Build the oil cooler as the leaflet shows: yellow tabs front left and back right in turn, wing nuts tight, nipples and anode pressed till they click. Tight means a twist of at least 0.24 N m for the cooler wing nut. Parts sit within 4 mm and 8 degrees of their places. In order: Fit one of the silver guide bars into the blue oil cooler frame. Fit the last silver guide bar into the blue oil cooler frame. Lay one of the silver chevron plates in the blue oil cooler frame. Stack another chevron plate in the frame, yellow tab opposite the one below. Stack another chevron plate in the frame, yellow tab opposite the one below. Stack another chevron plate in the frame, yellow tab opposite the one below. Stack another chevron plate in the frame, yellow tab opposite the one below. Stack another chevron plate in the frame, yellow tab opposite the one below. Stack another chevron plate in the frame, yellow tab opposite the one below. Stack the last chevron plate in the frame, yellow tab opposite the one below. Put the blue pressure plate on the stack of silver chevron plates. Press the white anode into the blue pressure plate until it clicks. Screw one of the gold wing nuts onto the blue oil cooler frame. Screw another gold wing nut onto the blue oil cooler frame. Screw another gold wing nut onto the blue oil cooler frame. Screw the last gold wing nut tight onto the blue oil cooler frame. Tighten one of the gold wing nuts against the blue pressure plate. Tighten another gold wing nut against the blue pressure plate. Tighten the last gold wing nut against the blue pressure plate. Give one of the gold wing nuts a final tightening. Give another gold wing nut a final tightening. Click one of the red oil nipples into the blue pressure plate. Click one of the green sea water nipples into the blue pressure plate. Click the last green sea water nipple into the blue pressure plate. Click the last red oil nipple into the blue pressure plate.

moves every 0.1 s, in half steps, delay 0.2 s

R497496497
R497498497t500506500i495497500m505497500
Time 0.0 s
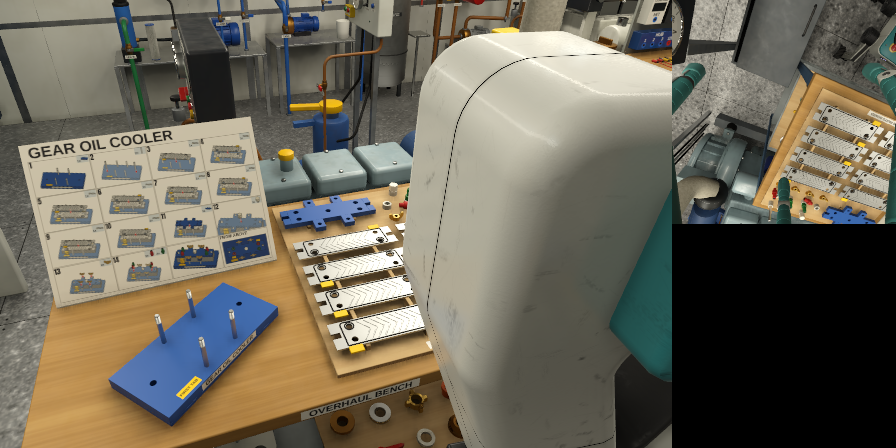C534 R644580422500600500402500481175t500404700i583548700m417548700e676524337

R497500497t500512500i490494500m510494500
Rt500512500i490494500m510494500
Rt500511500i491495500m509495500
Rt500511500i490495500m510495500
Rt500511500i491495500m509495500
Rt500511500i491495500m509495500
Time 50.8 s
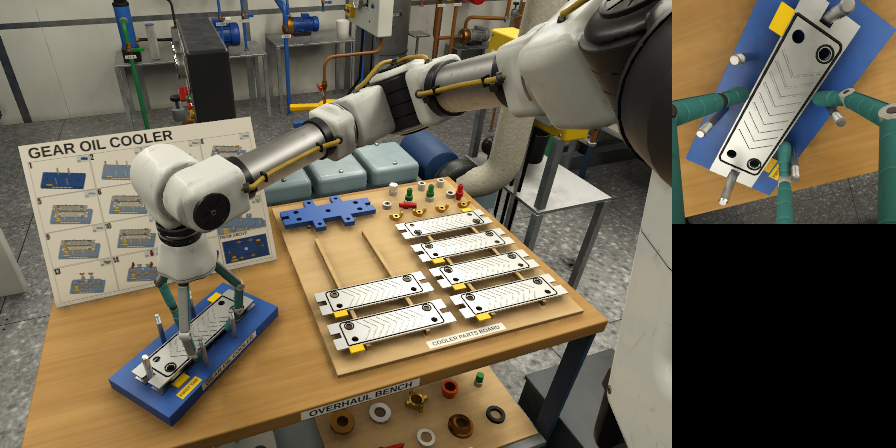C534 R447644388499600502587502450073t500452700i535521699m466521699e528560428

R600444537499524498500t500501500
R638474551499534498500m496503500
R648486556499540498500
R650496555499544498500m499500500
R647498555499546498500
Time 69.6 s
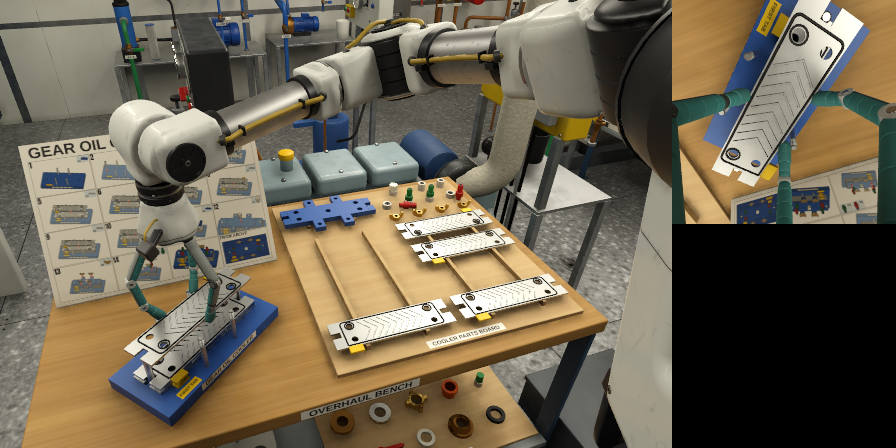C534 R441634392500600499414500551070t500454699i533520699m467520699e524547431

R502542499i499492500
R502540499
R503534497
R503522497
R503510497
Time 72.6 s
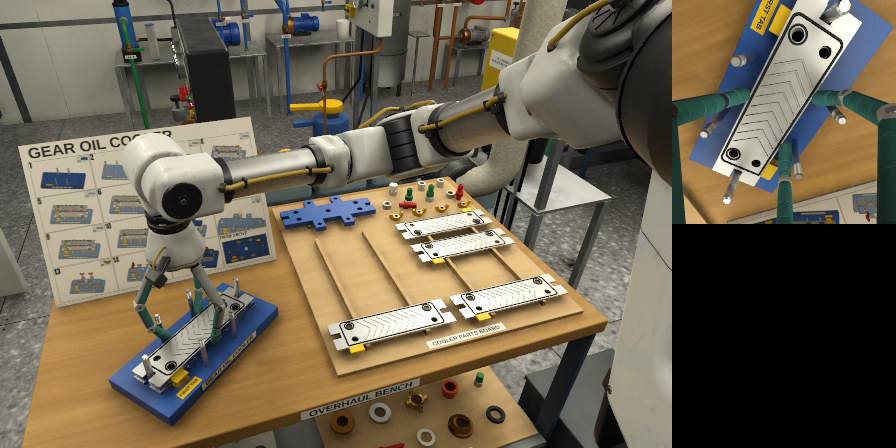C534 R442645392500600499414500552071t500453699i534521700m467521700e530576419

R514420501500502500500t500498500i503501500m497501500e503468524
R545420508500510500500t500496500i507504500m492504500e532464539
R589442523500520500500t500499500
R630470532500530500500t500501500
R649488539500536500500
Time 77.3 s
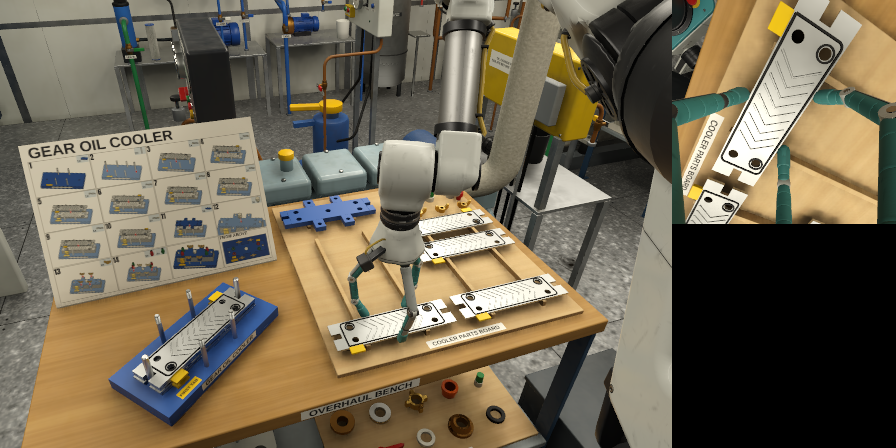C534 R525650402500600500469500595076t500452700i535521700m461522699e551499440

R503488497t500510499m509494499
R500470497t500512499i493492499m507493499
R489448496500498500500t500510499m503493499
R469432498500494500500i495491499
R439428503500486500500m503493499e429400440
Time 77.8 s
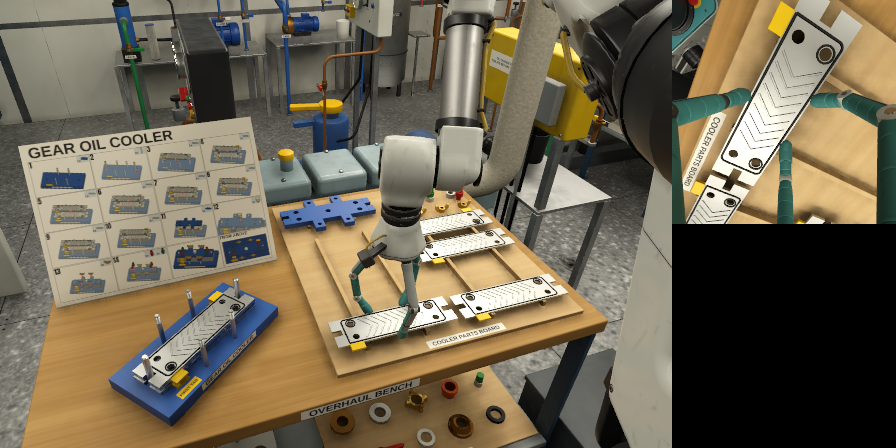C534 R525647402500600500469500595068t500454699i531520699m469520699e551497440

R400436508502478499500e390402421
R372450506502470499500i496490499m503493499e374420411
R357462501500464500500e377442409
R357470492498462501500e384460408
R361478487500462503500t500511499i497491499m501493499e394476410
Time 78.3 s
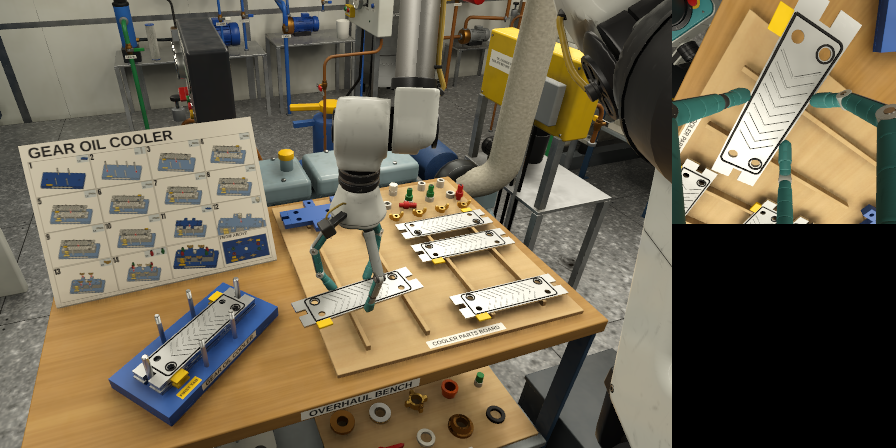C534 R509635404500600501458500591068t500454699i531520699m468520699e533477426

R361484478501462502500e416500435
R360492469501460502500e447530480
R361496460500460500500e476562527
R364498457500460500500e489590555
R371498462498464501500e489602555
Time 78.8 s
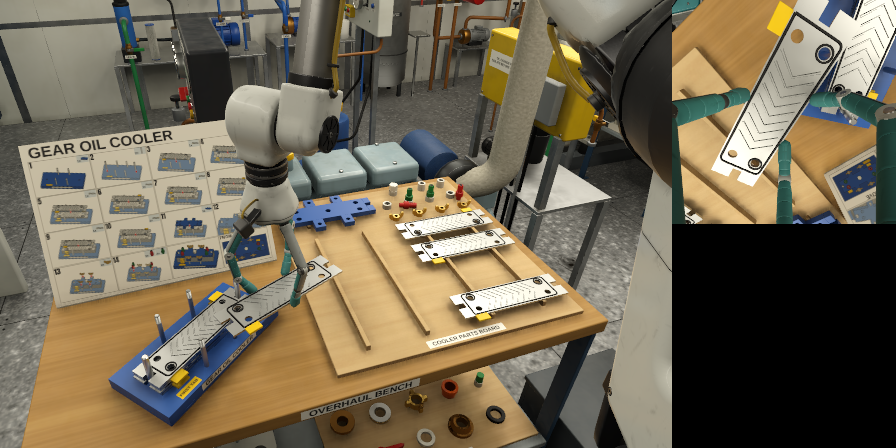C534 R473631400500600501430499572068t500453699i532519699m468519699e512473409

R383496470498470501500e484592536
R402498474500478503500e470570508
R426500477501484502500
R452500481501490502500
R475500487
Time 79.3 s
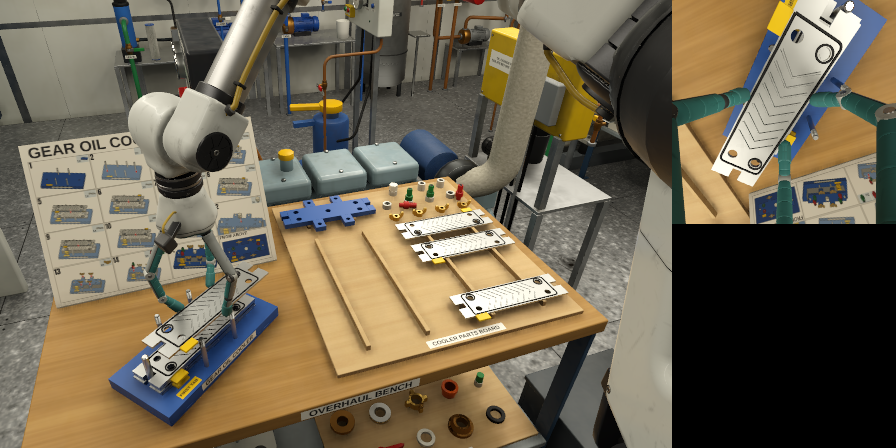C534 R446631393500600500415500553068t500453699i532519699m468519699e507491417

hold
hold
hold
R502496499
hold
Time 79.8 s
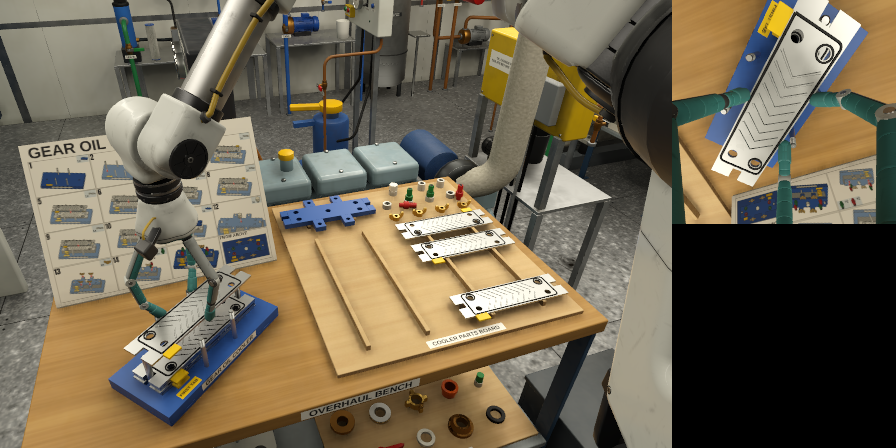C534 R441632391500600501414499551068t500453699i532519699m468519699e503494414

R502500499497500500500
R503506500494500500500
R501514502
R503518500
R503528497
R502540496e476516481
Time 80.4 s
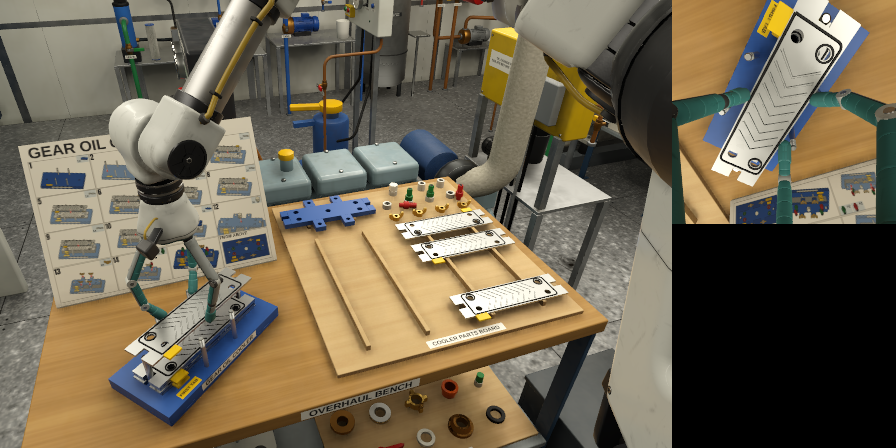C534 R441633391500600498414501551068t500453699i532519699m468519699e503495415

R503544497m501492500e461506462
R502538499e460496455
R503522497e472498468
Re488502486
hold
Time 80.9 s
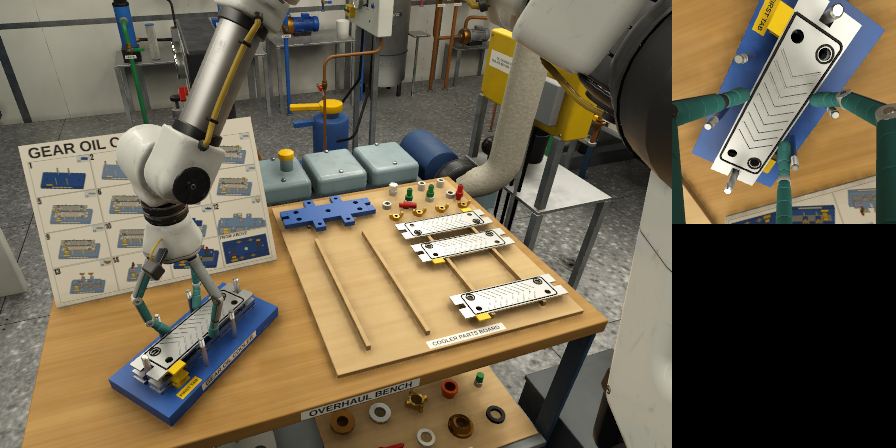C534 R441642391500600498414501551068t500453699i532519699m467519700e497497410

hold
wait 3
Rt500507499i498495499m501496499
R500494497t500501500i500499500m500499500
R500478497t500499500i501500500m499500500e513504518
R503458497t500499500i502501500m498501500e532498536
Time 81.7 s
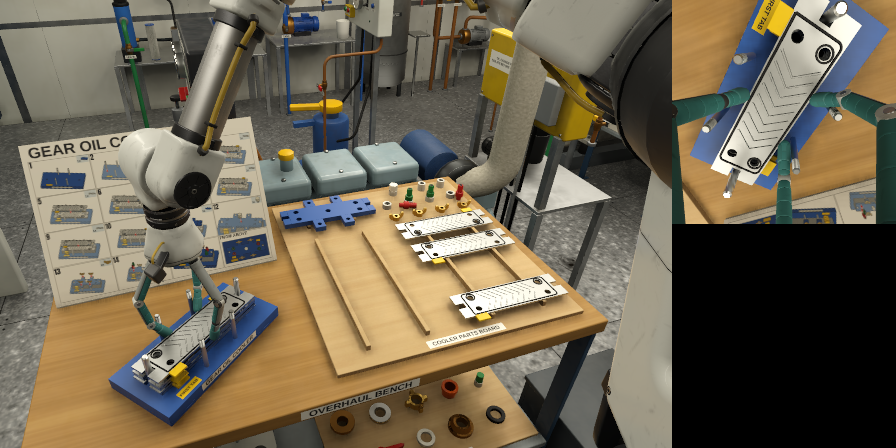C534 R441643392500600498414501551069t500452699i532519699m467519700e495496407

R514434507t500499500i502501500m498501500e556492557
R531424518500504500500t500498500i503501500m497501500e572482564
R565440544500510500500t500495500i508504500m492504500
R596464567500514500500t500497500i509504500m492505500
R619486584500516500500t500501500
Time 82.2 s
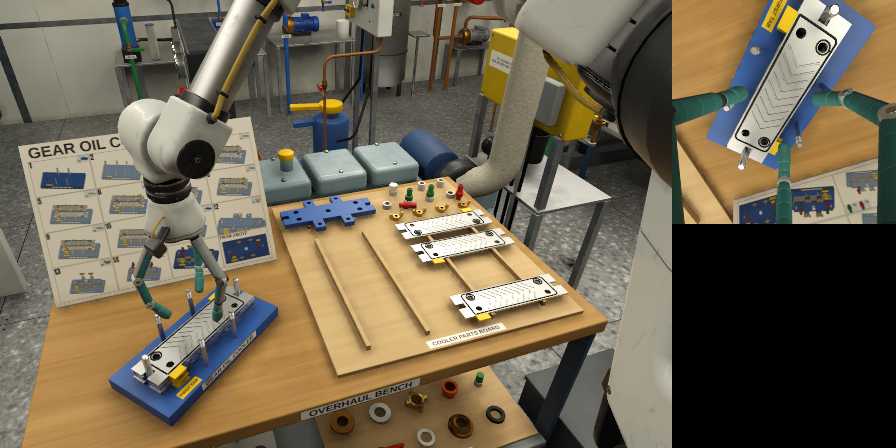C534 R443634393500600498414501551074t500450699i534521699m465520700e504494415

R626494589500518500500t500503500
R628498587502520499500t500503500m499500500
R628498587502522499500e630506556
R628498587502522499500e630506545
R626498586502524499500e623496530
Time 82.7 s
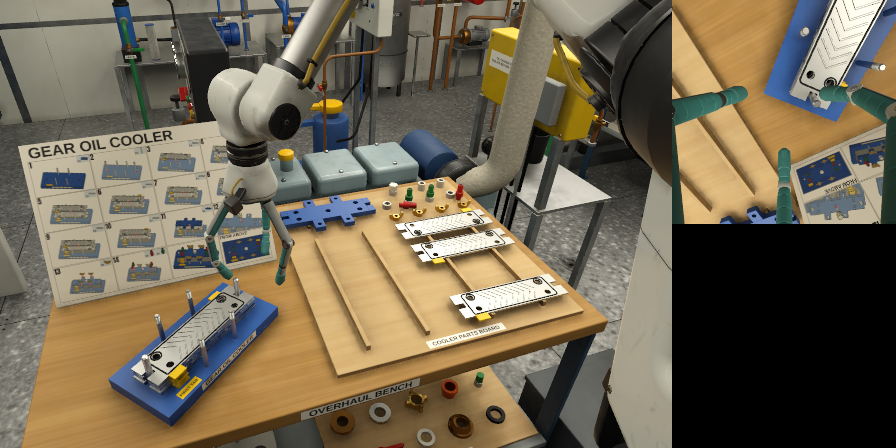C534 R467629411499600498421500562086t500450699i543525699m458525700e530490431

R627498583503524497500e605480514
R628498585503524497500e578460495
R628498587503524497500e556448485
R629498589503524497500e544448480
R628498590503524497500e538458483
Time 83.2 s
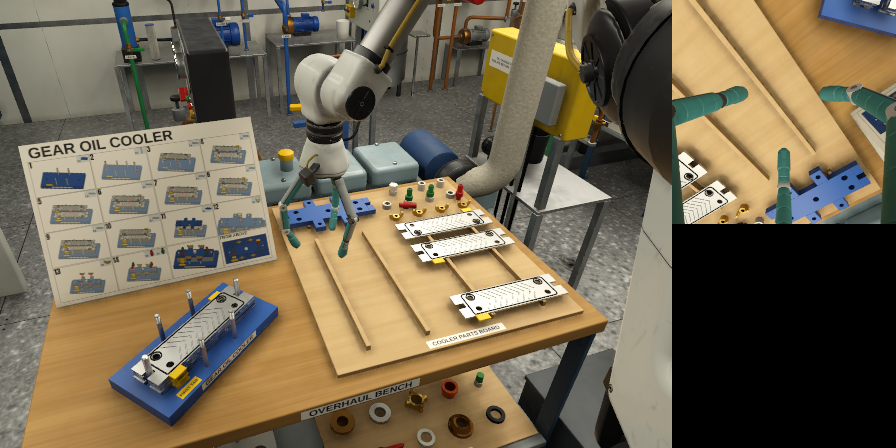C534 R498629433498600498435500576086t500450699i543525699m457525700e557486437

R629498589502524499500e538470485
R628496590502524499500e540480491
R628496590502522499500
R626498589502522499500
R628500587502520499500
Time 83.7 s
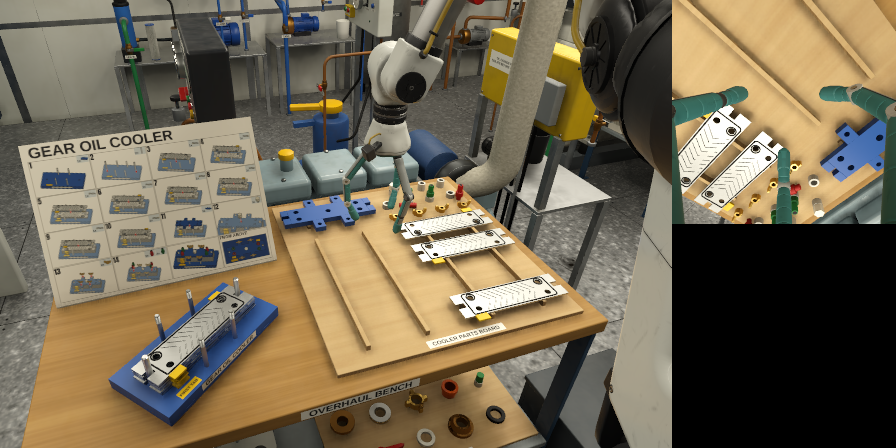C534 R526629454499600499450500587086t500450699i543525699m457525700e566476433

R626504586503520497500
R621510583502518496500
R602526570500516497500
R579544553502512499500
R546552531502508499500
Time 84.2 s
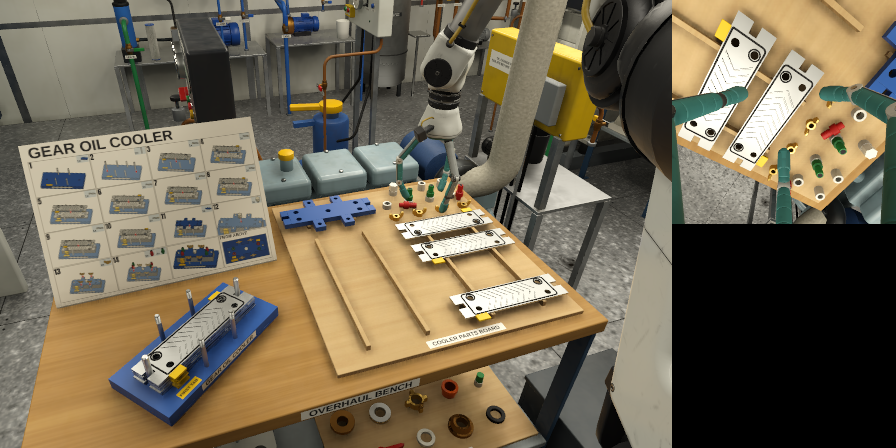C534 R552630473499600500463500593086t500450699i543525699m457525700e580477433

R521548511
R506530500
hold
hold
hold
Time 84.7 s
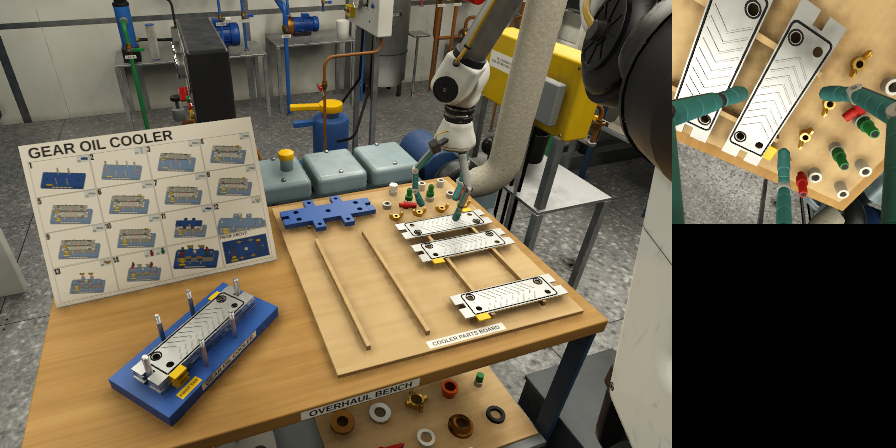C534 R562640480500600500469500595086t500450699i543525699m457525700e583487437

hold
hold
R497498497
hold
R497498497
hold
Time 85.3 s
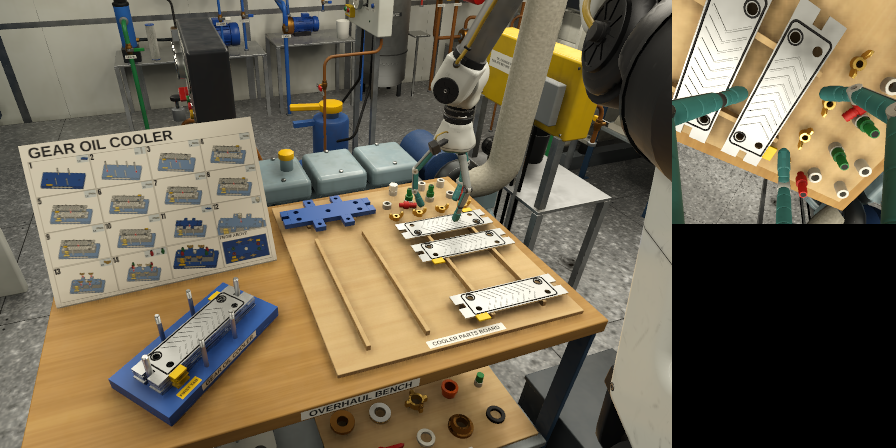C534 R562641480500600500469500595086t500450699i543525699m457525700e582487437

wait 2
R500516494
R502534493500502500500
R503548492
R503546495
R502532496
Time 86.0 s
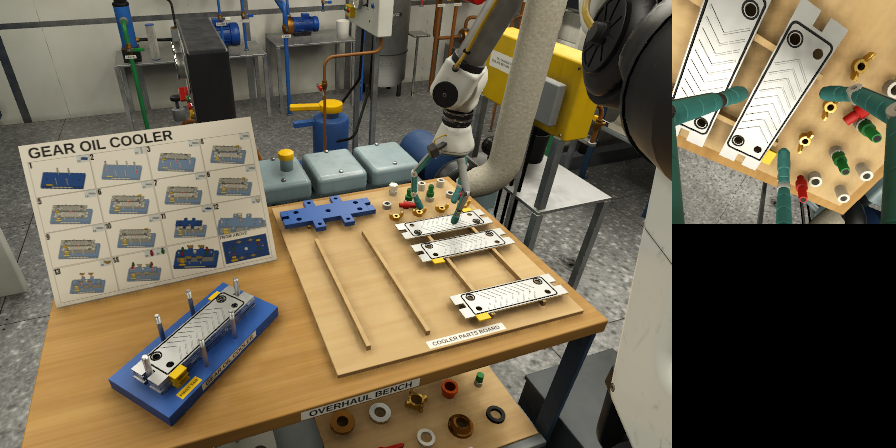C534 R562643480500600500469500595086t500450699i543525699m457525700e581489438

hold
hold
hold
hold
hold
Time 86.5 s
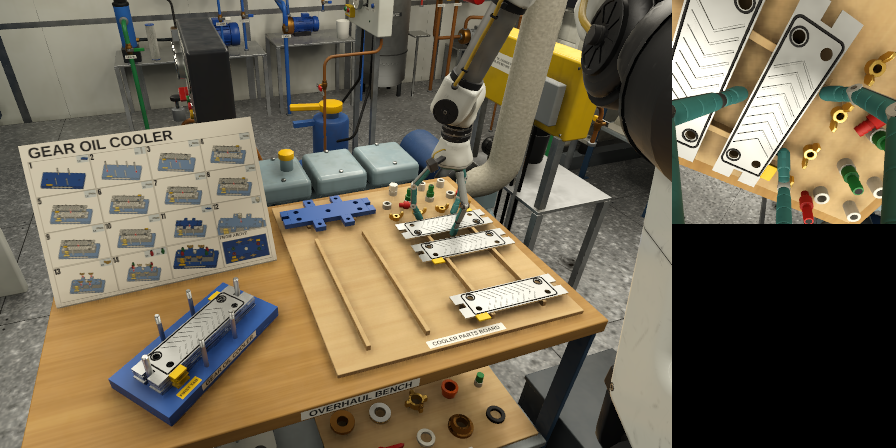C534 R562650480500600500469500595086t500450699i543525699m457525700e580494440

Rt500505500i496498500m504498500
hold
Rt500505500i496498500m504498500
Rt500501500i496497500m504497500
Ri496497500m504497500
Ri496497500m500499500
Ri496497500m499500500
Rt500501500i496497500
Rt500503499m505497499
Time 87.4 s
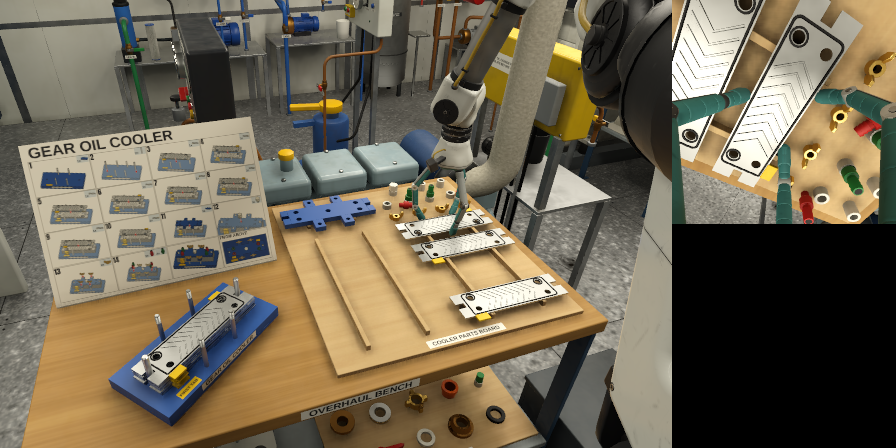C534 R562650480500600500469500595076t500453700i537522700m462522700e580494440

Rt500508499i492495498m510494498
Rt500510499i491493498m511493498
Rt500512499i491492498
R499486496i495492499m505493499
R499470496t500510499m503493499
R495444494500498500500i496491499m503492499
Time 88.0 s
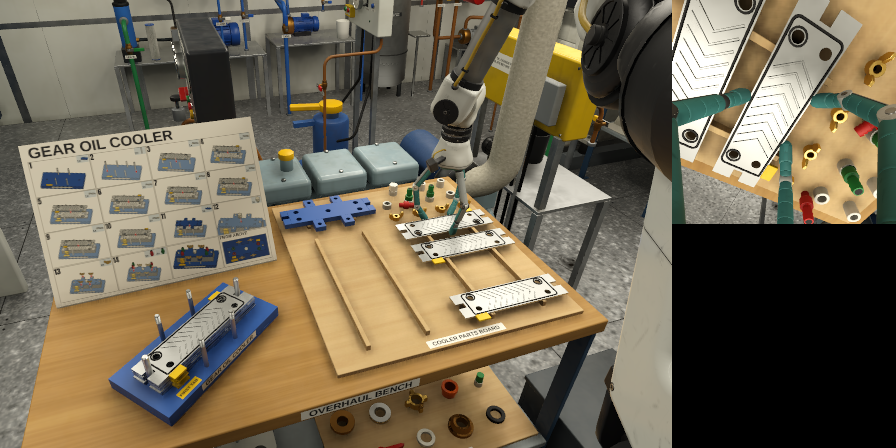C534 R562650480500600500469500595068t500454699i531520699m468521699e580494440

R491418489502494499500
R468410472500490500500
R437416449500486500500e486440475
R407438428500484500500t500511499i497491499m502492500e466454482
R389466416500482500500e447472491
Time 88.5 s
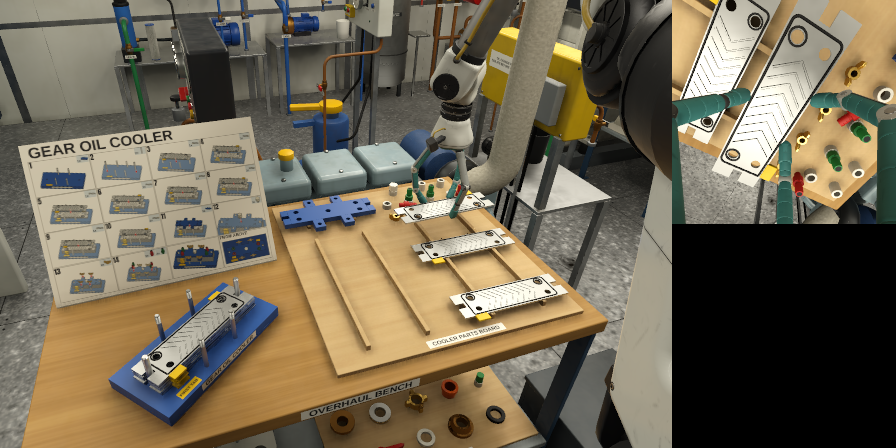C534 R558636477500600500466500594068t500454699i531520699m468520699e582484436

R379486412500480500500
R378498410500480500500
R378498407500478500500
R378498404498478501500
R380498406498478501500
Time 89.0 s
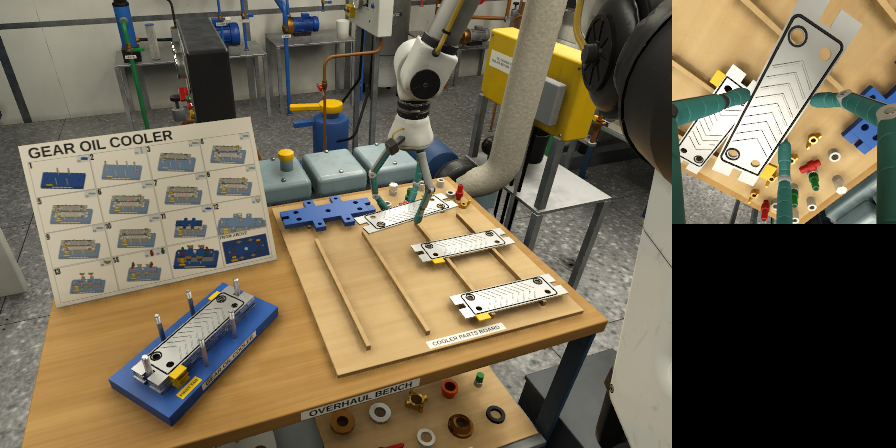C534 R533630459501600501452500588068t500454699i532520699m467520699e569475432

R380500406498478501500
R380498409500478503500
R380498406500478503500e466562525
R381496407498478501500e453566523
R381498407498476501500e438566517
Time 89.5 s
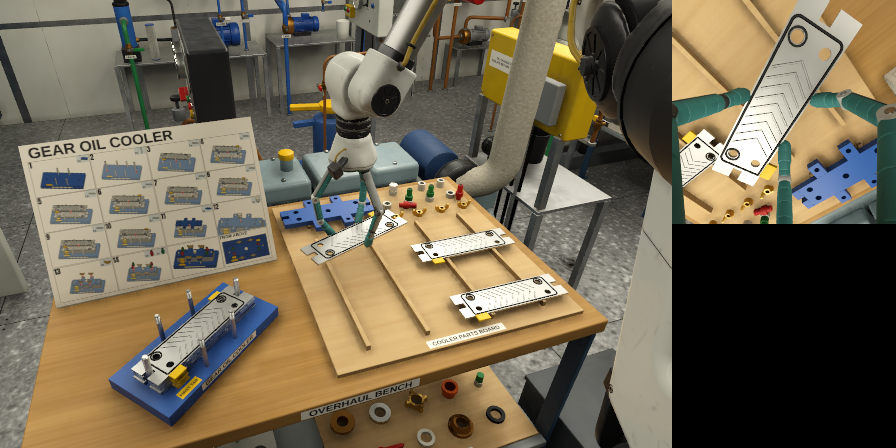C534 R506631439501600501438500578068t500454699i532520699m467520699e560481435

R378496410498478501500e419550505
R378496410500478503500e392526483
R377494409500478503500e372506464
R377496406500478503500
R378496404498480501500
